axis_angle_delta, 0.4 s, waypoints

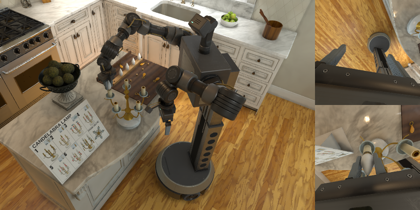R 602 -101 305, 0 0 -100, -76 -65 0, 30. L 360 361 441, 0 0 -100, 0 -100 0, 110. Base. Camera 582 1066 1341, -17 -67 -73, -98 21 4

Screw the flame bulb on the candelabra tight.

right position: -0.1 0.0 0.0; rotation: 0.00 0.00 -1.00 50.7; gripper: 2.5
left position: 0.0 0.0 0.0
base: 0.0 0.0 0.0
